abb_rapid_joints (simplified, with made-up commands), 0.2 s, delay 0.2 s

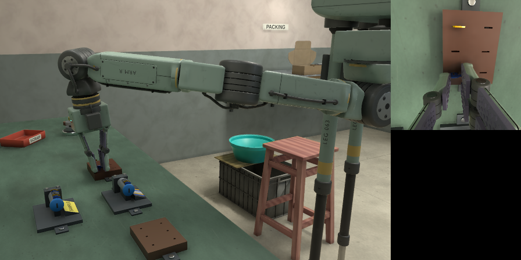R joints 23 101 96 37 75 100 47, 722 -455 860, -10 4 -99, -95 29 11, 13. Torso joints 583. Camera 1151 275 1158, -71 -66 -25, -68 73 0
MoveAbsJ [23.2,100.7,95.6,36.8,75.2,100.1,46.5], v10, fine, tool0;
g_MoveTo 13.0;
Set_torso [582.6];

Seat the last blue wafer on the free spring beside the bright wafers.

MoveAbsJ [25.6,100.2,95.8,31.7,75.0,102.0,49.5], v150, fine, tool0;
g_MoveTo 0.0;
